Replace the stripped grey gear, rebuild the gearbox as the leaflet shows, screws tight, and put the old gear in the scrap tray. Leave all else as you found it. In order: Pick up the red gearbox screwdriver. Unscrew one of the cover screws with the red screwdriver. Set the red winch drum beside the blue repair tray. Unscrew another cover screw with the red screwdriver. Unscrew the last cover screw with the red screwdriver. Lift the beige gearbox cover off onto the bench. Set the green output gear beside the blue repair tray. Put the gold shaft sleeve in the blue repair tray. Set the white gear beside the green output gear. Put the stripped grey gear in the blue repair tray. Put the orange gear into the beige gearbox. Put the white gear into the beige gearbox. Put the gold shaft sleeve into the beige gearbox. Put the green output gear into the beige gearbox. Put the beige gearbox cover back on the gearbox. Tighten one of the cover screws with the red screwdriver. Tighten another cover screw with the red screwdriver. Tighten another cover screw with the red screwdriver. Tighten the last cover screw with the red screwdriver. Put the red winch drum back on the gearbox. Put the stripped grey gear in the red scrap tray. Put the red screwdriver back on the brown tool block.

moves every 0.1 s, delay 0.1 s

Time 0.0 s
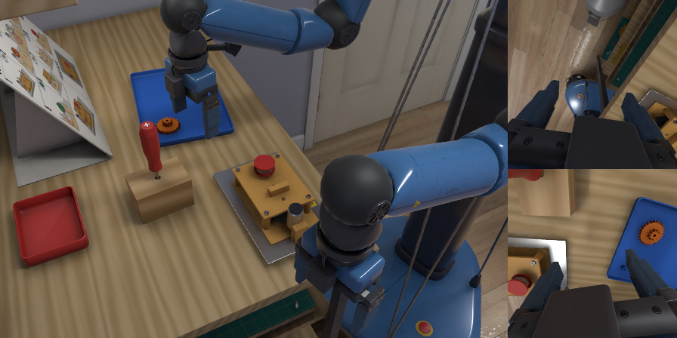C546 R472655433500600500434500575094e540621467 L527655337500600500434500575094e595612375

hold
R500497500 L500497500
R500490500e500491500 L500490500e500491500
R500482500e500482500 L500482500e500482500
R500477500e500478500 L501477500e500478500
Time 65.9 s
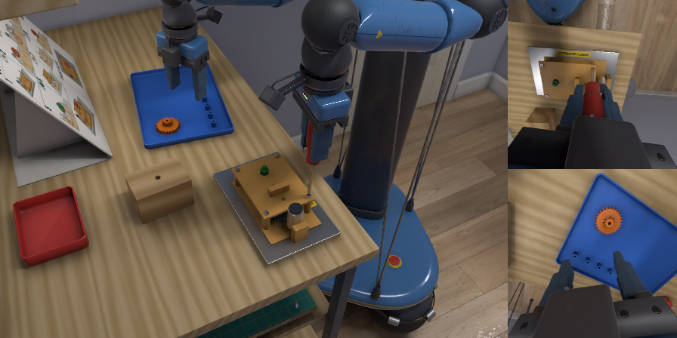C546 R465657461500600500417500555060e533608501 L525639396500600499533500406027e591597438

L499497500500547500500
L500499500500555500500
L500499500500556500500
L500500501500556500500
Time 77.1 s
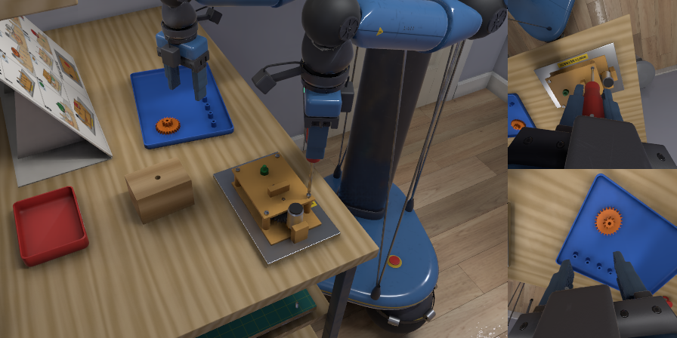C546 R465657461500600500417500555060e533608501 L525637396500600500485500401027e591597437

L500500500500554500500
L500501500500554500500
L501502500500554500500
L501503501500549500500
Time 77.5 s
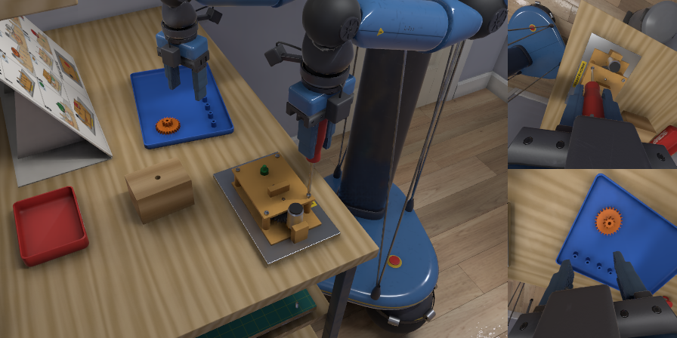C546 R465657461500600500417500555060e533608501 L525637396500600500417500445027e591597437

L500504500500527500500
L500503500500502500500
L500503500500489500500
L500502500500482500500
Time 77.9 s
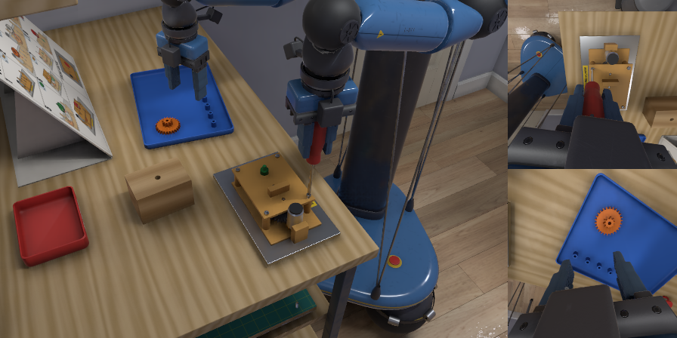C546 R465657461500600500416500555060e533608501 L525638396500600500404500471027e591597438

L500502500500472500500
L500502500500464500500
L500502500500460500500
L500502500500462500500
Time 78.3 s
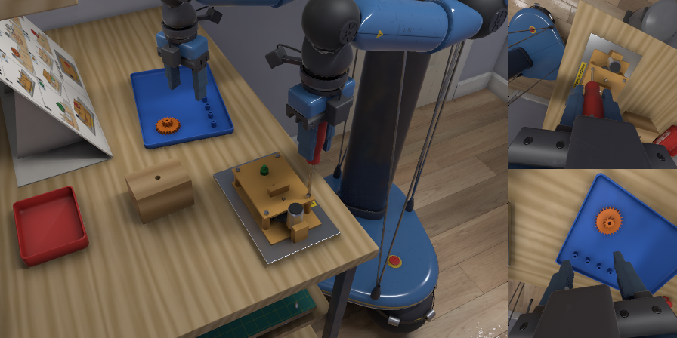C546 R465657461500600500417500555060e533608501 L525638396500600500426500432027e591597438

L500502500500477500500
L500502500500492500500
hold
hold
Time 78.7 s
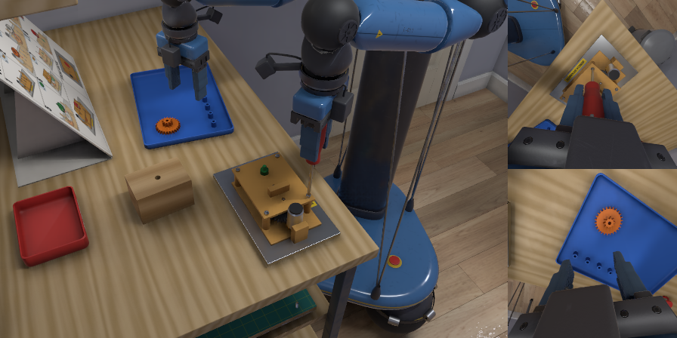C546 R465657461500600500417500555060e533608501 L525638396500600500448500415027e591597437

L501498500500502500500
L501495500500508500500
L500495500500526500500
L500497500500544500500
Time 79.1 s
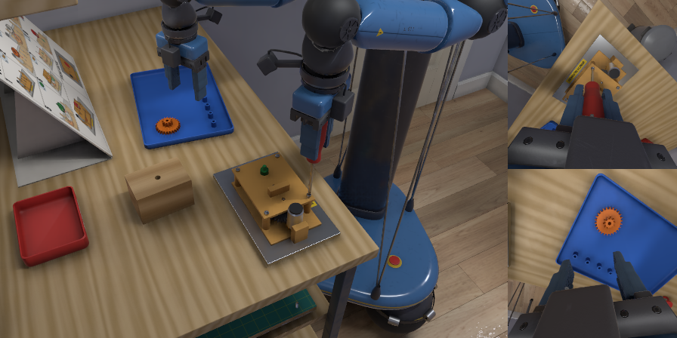C546 R465657461500600500417500555060e533608501 L525637396500600500438500421027e591597438

L500499501500551500500
L500499501500552500500
L500499500500552500500
L501500500500552500500
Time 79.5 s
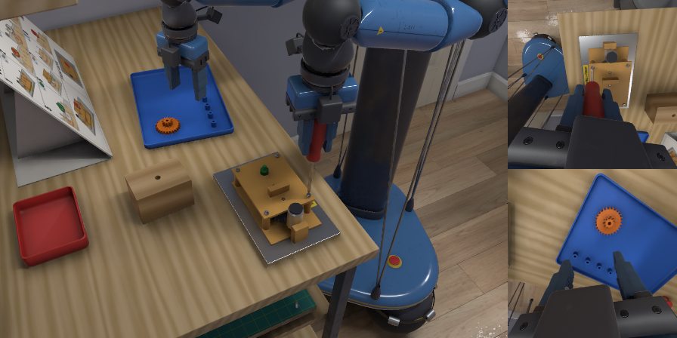C546 R465657461500600500417500555060e533608501 L525637396500600500401500488027e591597438

L501500500500552500500
L500500500500552499500
L500499500500552499500
L500499500500552500500
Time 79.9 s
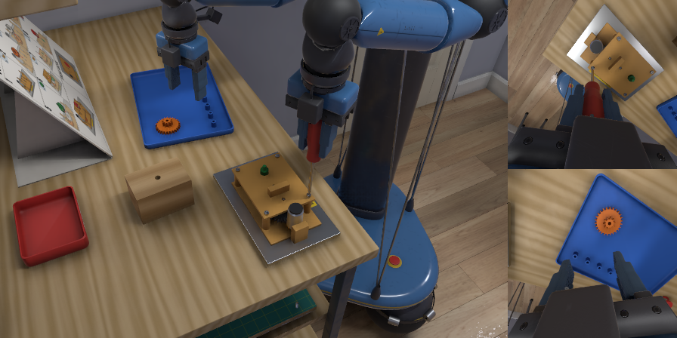C546 R465657461500600500417500555060e533608501 L525637396500600500422500563027e591597437

L501500500500553500500
L501500500500553500500
L500500500500552500500
L500500500500552500500
